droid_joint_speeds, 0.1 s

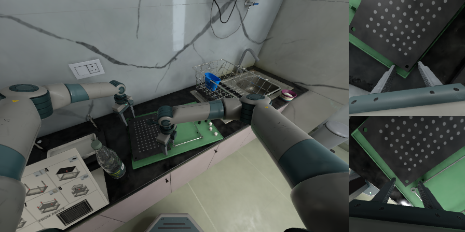R joints 75 12 -98 103 72 -83 28, 505 33 890, 2 -1 -100, 91 -42 2, 72. L joints 85 35 -110 69 94 -67 -81, 717 310 884, 0 -1 -100, -91 42 0, 72. Torso joints 801. Base. Head 0 46. Camera 135 1 1527, 69 0 -72, 0 -100 0

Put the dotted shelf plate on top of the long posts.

[0.01, -0.02, -0.01, 0.01, -0.02, -0.02, 0.04, 0.44, 0.00, 0.00, 0.00, -0.01, 0.00, -0.01, -0.01, 0.44, -0.002, 0.000, 0.000, 0.00, 0.00, 0.00]
